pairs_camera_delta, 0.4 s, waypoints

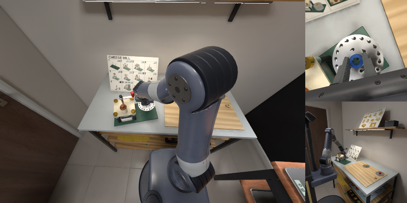R -43 5 713, 4 28 96, 99 9 -7, 28. Base. Camera 680, 0 -62 -78

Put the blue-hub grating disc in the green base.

position x=+0 y=+21 z=+27 grip=-28 | base forward=+0 left=+0 turn_left=+0.0
